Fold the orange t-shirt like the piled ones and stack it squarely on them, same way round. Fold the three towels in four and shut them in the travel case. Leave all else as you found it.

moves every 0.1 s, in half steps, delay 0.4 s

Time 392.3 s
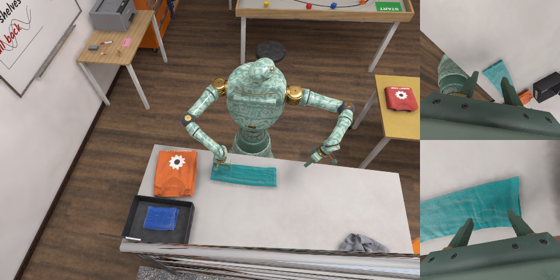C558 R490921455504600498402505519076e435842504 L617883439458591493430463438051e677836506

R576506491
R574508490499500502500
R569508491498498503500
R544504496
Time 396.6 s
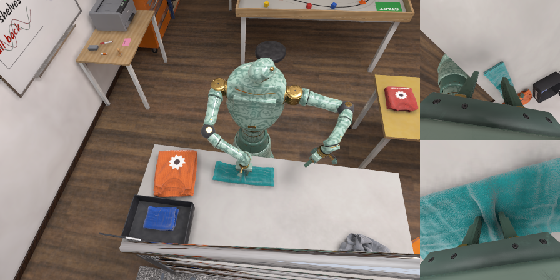C558 R523939452499600497401500517038e467856490 L617883439458591493430463438051e677836506

hold
hold
R499506502500500500492
hold
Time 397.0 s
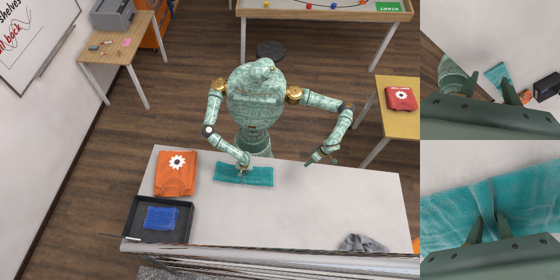C558 R523939452500600496401500517030e466856490 L617883439458591493430463438051e677836506

hold
hold
R499506502502500501492
hold
hold
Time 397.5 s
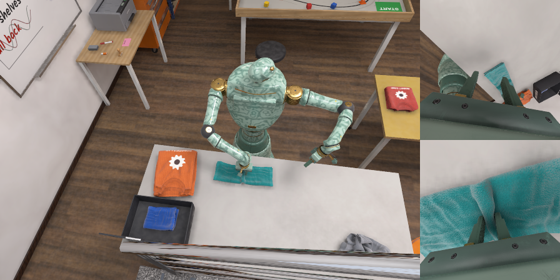C558 R523939452500600496401500517023e466856490 L617883439458591493430463438051e677836506

hold
R497506501500500500492
hold
hold
hold
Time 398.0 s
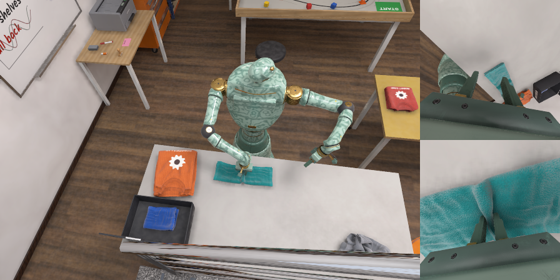C558 R523939452499600497401500517017e467856490 L617883439458591493430463438051e677836506

R499508502500502500494
hold
R497508501502500501495
R497508501502500501495
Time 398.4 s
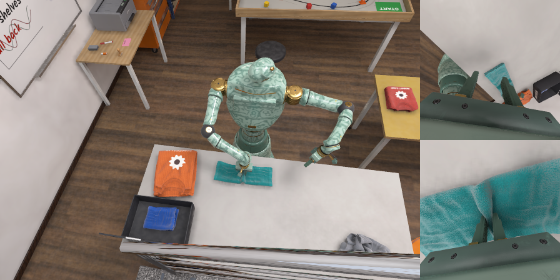C558 R523939452500600496401500517012e466856490 L617883439458591493430463438051e677836506

R497508501501500503495
hold
hold
hold
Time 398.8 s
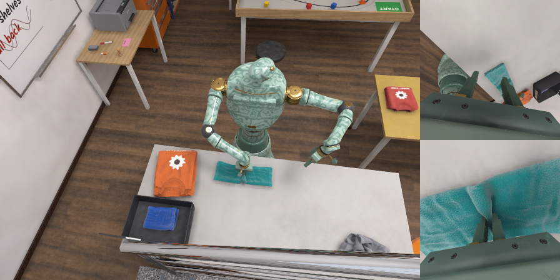C558 R523939452500600497401501517011e466856490 L617883439458591493430463438051e677836506

R497488501
R497470501
R497458501
R499452502
R501450503
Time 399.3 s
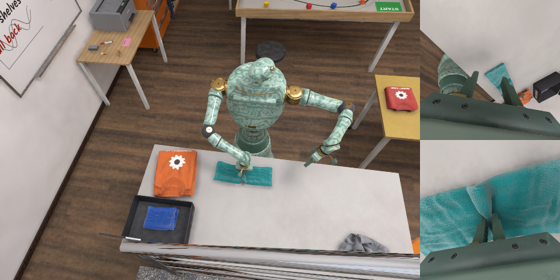C558 R523939452499600496401500517010e467856490 L617883439458591493430463438051e677836506

R502452501
R500452500
R500452500
R499452502
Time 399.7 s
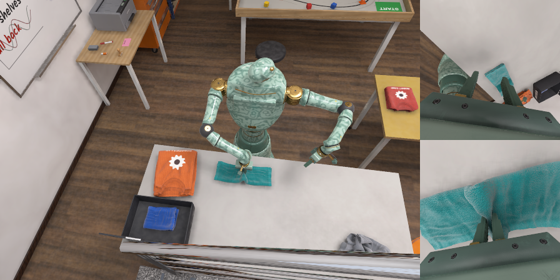C558 R523931452499600496401500517010e465851489 L617883439458591493430463438051e677836506

R499452502
R500448500
R500444500
R500444500498500499500
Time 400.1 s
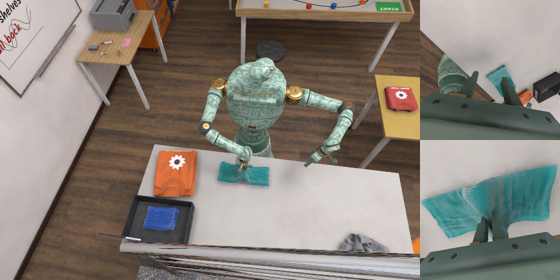C558 R523921452499600496401500517010e463845489 L617883439458591493430463438051e677836506

R499444502
R499442502
R500442500
R500442500
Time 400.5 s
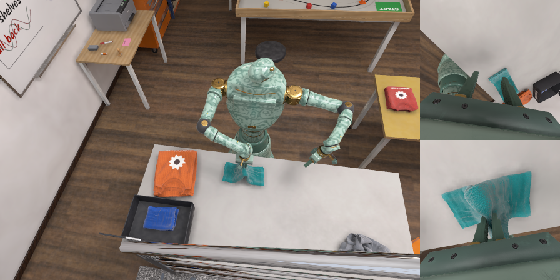C558 R523910452499600497401499517010e462838488 L617883439458591493430463438051e677836506

R500442500499502502500
R500442500
R498444499
R486444488498500499500
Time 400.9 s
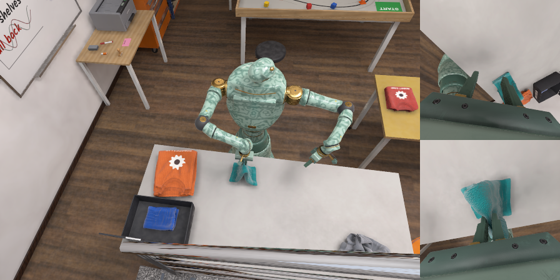C558 R523898452499600496401500517010e460831489 L617883439458591493430463438051e677836506

R473444479
R466444475497502501500
R466446475
R467446473
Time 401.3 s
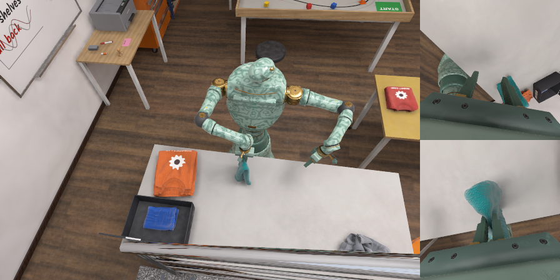C558 R522886452499600495401500517010e460823490 L617883439458591493430463438051e677836506

R466446475
R468444476497502501500
R468444476
R466444475
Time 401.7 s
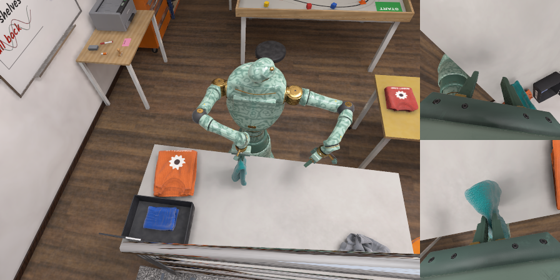C558 R516875447499600494402500518010e458816492 L617883439458591493430463438051e677836506

R468450476497502501500
R481468485
R493488496
hold
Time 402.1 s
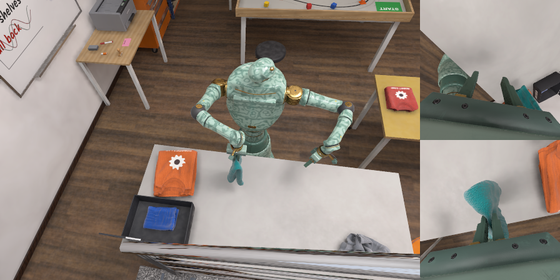C558 R509863441499600492402500518010e457810495 L617883439458591493430463438051e677836506

hold
hold
hold
hold
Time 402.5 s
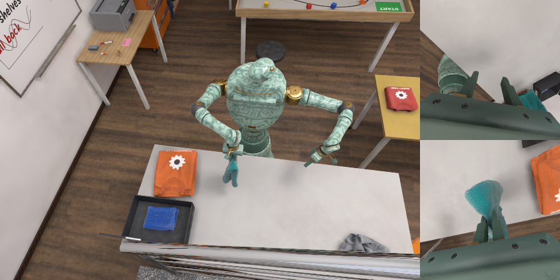C558 R505856438499600491402500519010e457806496 L617883439458591493430463438051e677836506

hold
hold
B500496504
B499489512
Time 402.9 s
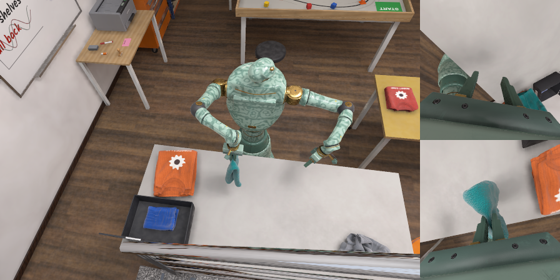C558 R505856438499600491402500519010e457806496 L617883439458591493430463438051e677836506

B498480522
B498471530
R498498503 B498462539
B498455546
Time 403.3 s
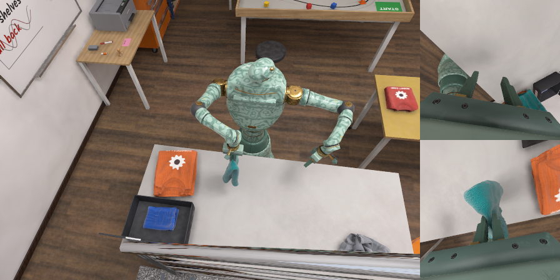C558 R505856437499600491402500518010e457806496 L617883439458590493431463438051e676836507

B497449553
R499500502500498500500 B497445558
B498441562
B498439564
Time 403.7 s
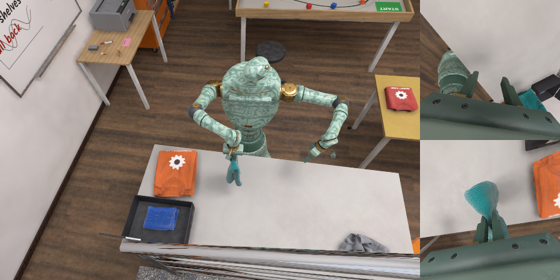C558 R505856437499600491401500511010e452806491 L617883448459590489436463433051e670836521

B498437566
B498437565
R499498502 B498439564
B498443560
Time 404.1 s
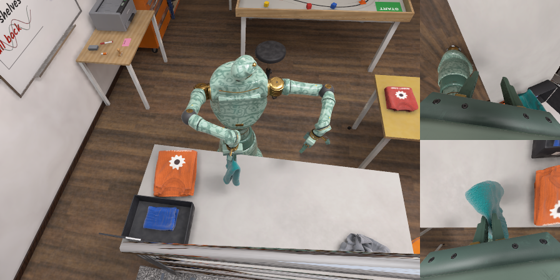C558 R505856437501600491400500494009e443807481 L613883467461590483448463423051e653836546

B498447556
B498452550
B498458543
B498466535
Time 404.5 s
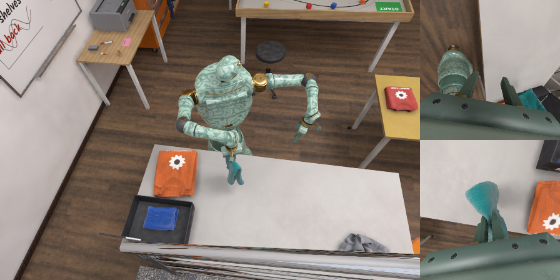C558 R504856436502600492403500475009e435807468 L604883486465591476464463414051e629836572

B498475527
B498483518
B499492509
hold
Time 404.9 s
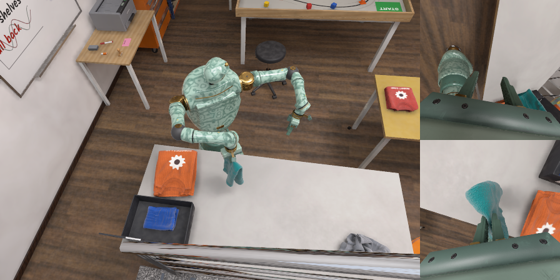C558 R503856435504600492408500461009e431807456 L595883499469591471477463410051e607836588

hold
hold
R497498501500498500500
R497498501
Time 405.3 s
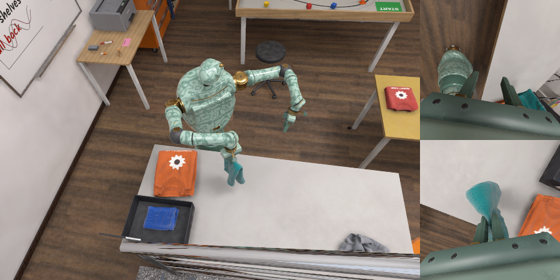C558 R503856435504600492411500455009e430807452 L591883505471591469482463409051e598836594

hold
hold
R466496479499504502500
R432494457497510501500
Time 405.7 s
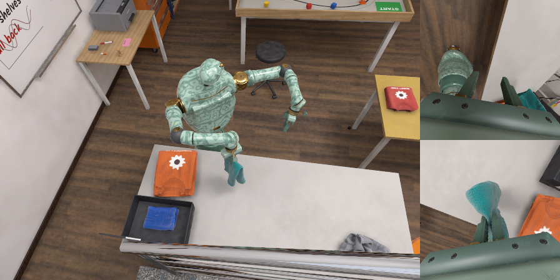C558 R504856435504600492411500455009e430807452 L592883505471591469482463409051e598836594

R418492447497514501500
R418492447499514502500
R422492448498512503500
R421492449496514502500
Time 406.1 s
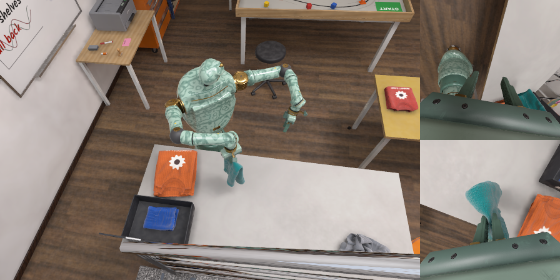C558 R502856434503600492410499456009e428806452 L592883505471590469482463409051e598836594

R421492449496514502500
R419492448496514502500
R420492446498516503500
R419492448498516503500
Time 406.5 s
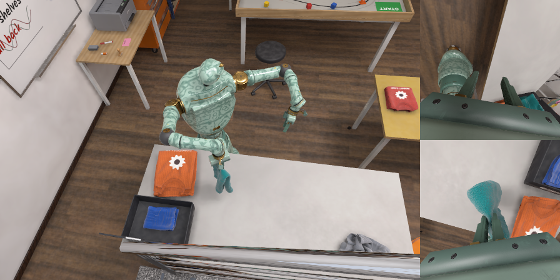C558 R485855422502600490406499465009e414806450 L592883505471591469482463409051e598836594

R421492449496516502500
R421494449496516502500
R425496454497516501500
R430496460498516499500
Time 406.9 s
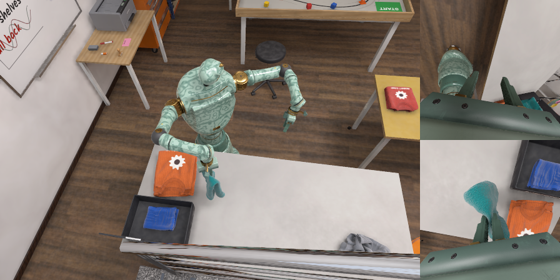C558 R468854411500599488403497475009e404806451 L592883505471591469482463409051e598836594

R432498464498516499500
R432498464500516500500
R432498461499516497500
R432498461499516497500
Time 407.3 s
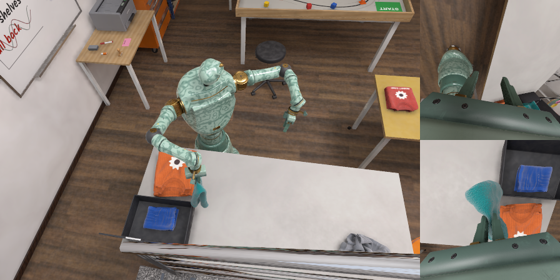C558 R451853401498599486401496485009e395806452 L592883505471591469482463409051e598836594

R432500464498516499500
R432500464498516499500
R432498464498516499500
R434500465501516498500
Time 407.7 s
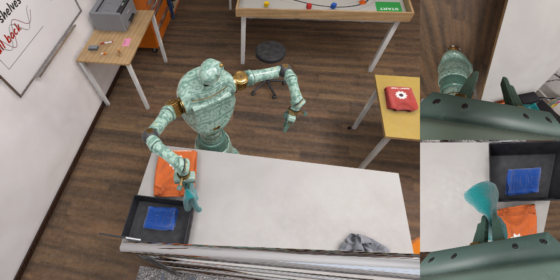C558 R437852393498599487400497496009e390808453 L592883505471591469482463409051e598836594

R444504465501514498500
R454508464503512499500
R460510463503512499500
R466510465504510498500
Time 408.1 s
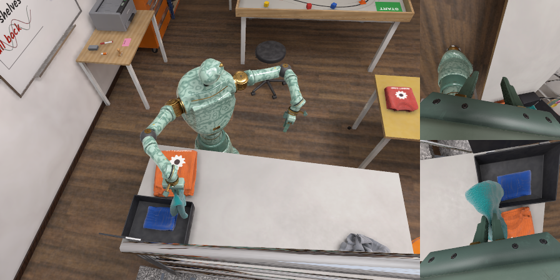C558 R423853385498599486400499507009e387809454 L592883505471591469482463409051e598836594

R478506478
R493500493500504500500
hold
hold
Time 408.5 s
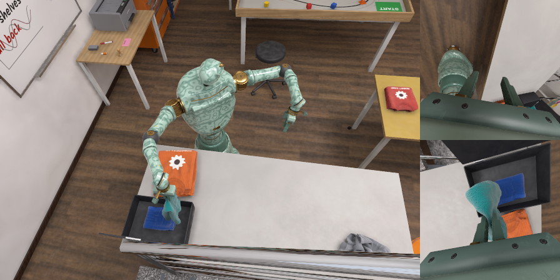C558 R412854377498599489401500516009e392811451 L592883505471591469482463409051e598836594

hold
R499498502500502500500
R499500502
R500510500e497510498 L500510500e501512498
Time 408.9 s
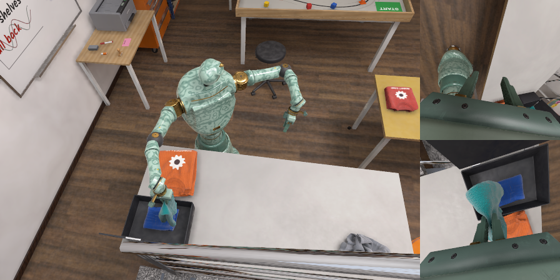C558 R409855374498599490402500518009e396813450 L592883505471591469482463409051e598836594

R501526498500502500500e493524496 L500526500e502532497
R501544498e486538496 L500542500e502546497
R501554498e480548494 L500552500e504552498
R500554500e478552493 L500554500500500500500e504552498
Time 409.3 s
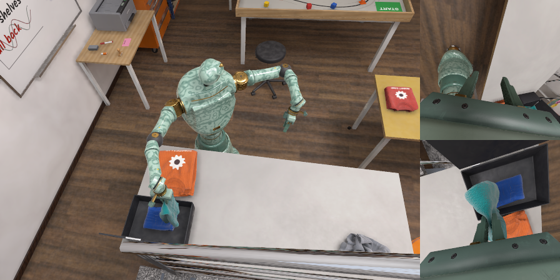C558 R409855374498599490402500518009e396813450 L592883505471591469482463409051e598836594

R499548502500502500500e480548494 L499550502e504548498
R499546502e480546494 L500546500e503546499
R498542503e480546494 L500542500e503544499
R498532503e482544495 L499534502e502540501
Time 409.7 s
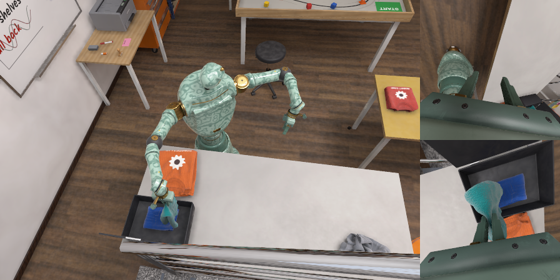C558 R410864374498599490402500519009e393820449 L592891504471591469482463409051e599844594

R498514503e487530498 L498518503e501528503
R498500503498502499500 L498502503
hold
hold
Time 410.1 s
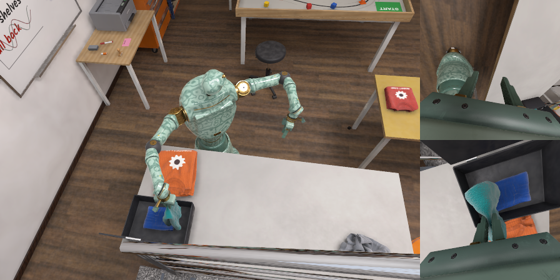C558 R410874374498599490402499519009e389830448 L592902504471591469482463409051e599854594

hold
hold
R513508492
R523516484
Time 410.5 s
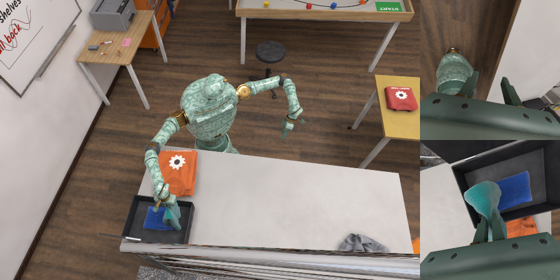C558 R409876374498599489402500519009e387834448 L592904505471590469483463409051e599858594

R529520478
R524520478
R502522489
R478526500
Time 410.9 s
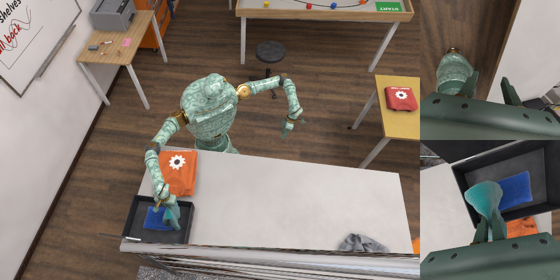C558 R410877374498599490402500519009e388834447 L592904505471590469482463409051e599858594

R463528504
R462528506
R464528507501502498500
R464530507501500496500
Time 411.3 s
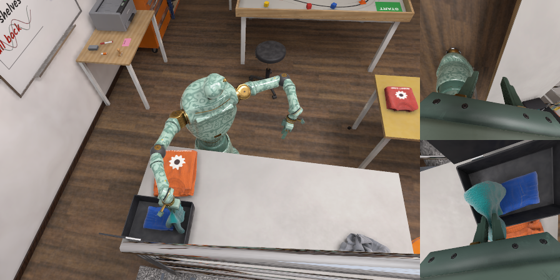C558 R414881370498599490402500519009e394837444 L592904505471590469483463409051e599858594

R464530507499500494500
R464530507497500493500
R466530508498500492500
R466530508498502492500
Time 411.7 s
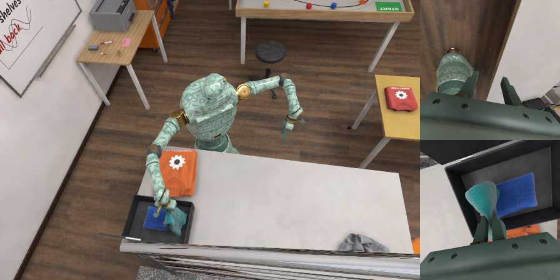C558 R407888371498599490402500519009e388840446 L592904505471590469483463409051e599858594

R466532508500502493500
R467532507498500492500
R468534508498500492500
R468534508498500492500
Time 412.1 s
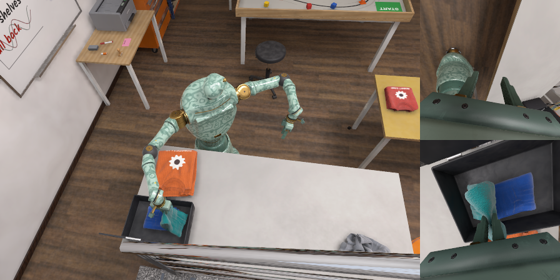C558 R400894372503599489402505518009e380844448 L592904505471590469483463409051e599858594

R468534508498500492500
R467534507498500492500
R467534507498498492500
R467534507498500492500
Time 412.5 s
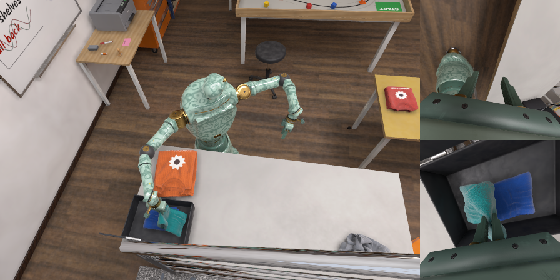C558 R393901374508599488402510518009e374848451 L592904505471590469483463409051e599858594

R466534508497500491500
R463534509497500491500
R461536508498498489500
R461536508499498490500
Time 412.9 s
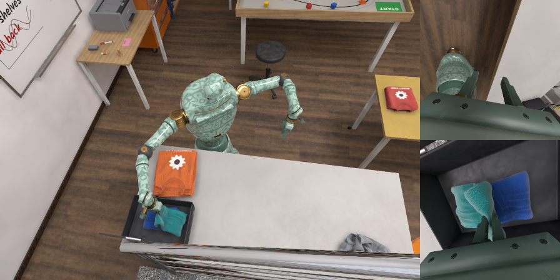C558 R386909375513598488403515518009e370852454 L592904505471590469483463409051e599858594

R461536508498498492500
R462534510497500491500
R464530510498500489500
R468524508498500489500
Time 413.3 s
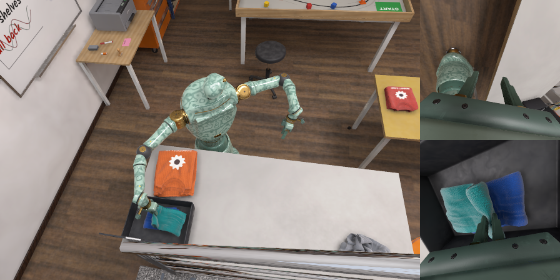C558 R378917376520597486404522517009e366856456 L592904505471590469483463409051e599858594

R472522505498498489500
R474520507498498492500
R483514503499500494500
hold
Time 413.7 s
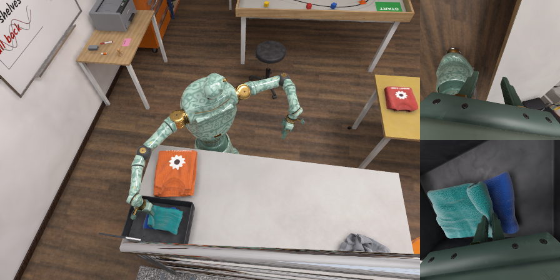C558 R370924378526595485405528516009e365860457 L592904505471590469483463409051e599858594

R499500502
hold
hold
R497500501501500503527
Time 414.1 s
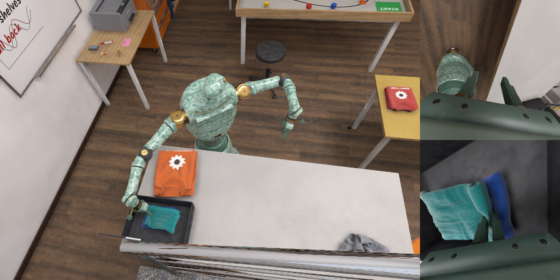C558 R365928379532594484407534515009e367863456 L592904505471590469483463409051e599858594

R496498502
R496496502501500506500
R493494503502500508500
R490492501503502517500
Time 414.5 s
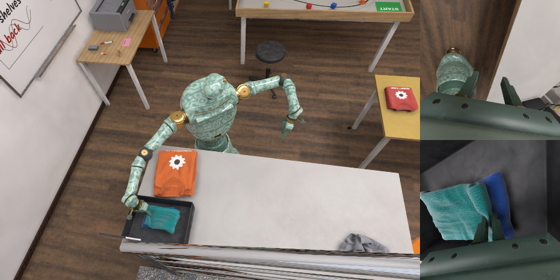C558 R365928379532594484407534515009e367863456 L592904505471590469483463409051e599858594

R483492500504502522500
R479492503505502525500
R479492503505502525500
R482490502503502521500
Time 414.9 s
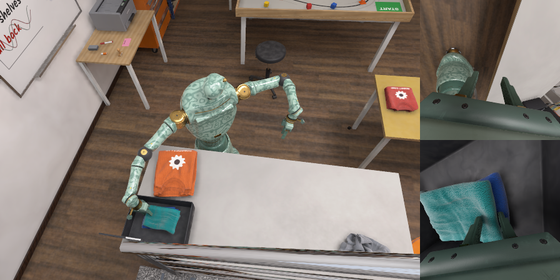C558 R364928379527595485406530515036e366862457 L592904505471590469482463409051e599858594

R487486501503502517500
R486486503503502514500
R491482503503502514514
R498468503
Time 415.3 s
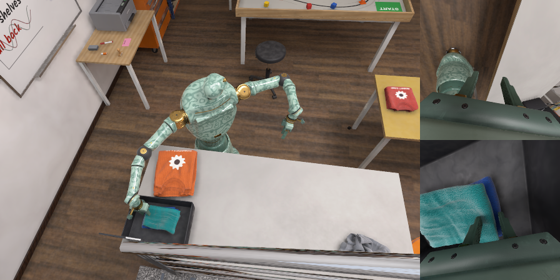C558 R360926380511599488402513518036e366859457 L592904505471590469482463409051e599858594

R508448503
R512438503
R516438506500500500534
R534442511
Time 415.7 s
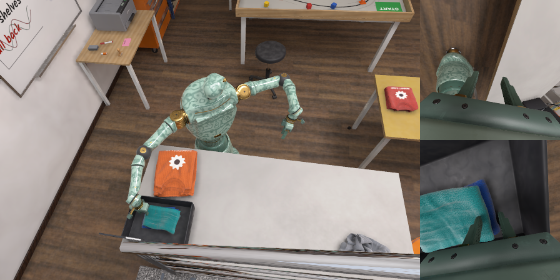C558 R357923380499599490402501519036e366857457 L592904505471590469482463409051e599858594

R551446517
R559448520
R561450520
R563450521
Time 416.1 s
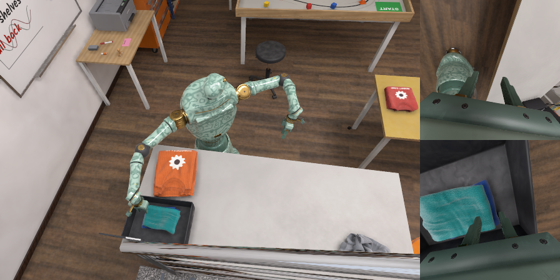C558 R360912381498599490402500519054e364853459 L592904505471590469483463409051e599858594

R559452520
R536468515
hold
R500500500
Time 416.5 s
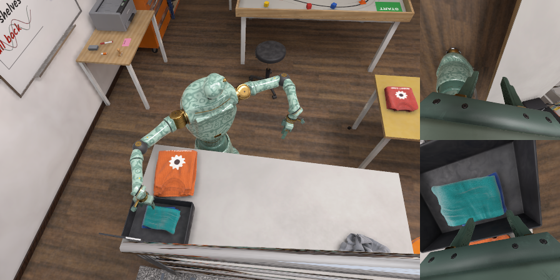C558 R371901384498599490402500519070e361850461 L592904505471590469483463409051e599858594

hold
hold
hold
R530490513493488500480e487496513 L501494498501504496540
